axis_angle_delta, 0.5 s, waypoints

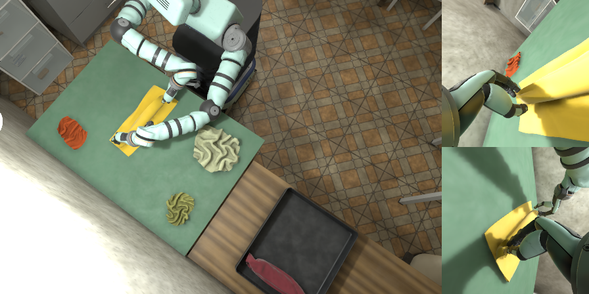R 507 80 33, 2 -49 -87, 100 9 -3, 0, tips 11 31 104, 18 39 105, 6 42 105. L 776 57 38, 20 -17 -97, -39 89 -24, 26, tips 13 -20 104, 18 -58 105, 3 -59 105. Base. Camera 798 600 1245, -20 -15 -97, -57 82 -1

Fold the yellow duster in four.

right position: 0.0 0.6 -0.6; rotation: -0.57 -0.20 0.79 0.6; thumb: 0.7 3.2 -1.8; index: -0.3 -2.2 -1.3; middle: -0.2 -1.1 -0.6
left position: 0.1 0.4 -0.7; rotation: -0.91 0.40 -0.12 0.6; gripper: 2.6; thumb: 0.0 0.0 0.0; index: 0.0 0.0 0.0; middle: 0.0 0.0 0.0
base: 0.0 0.0 0.0
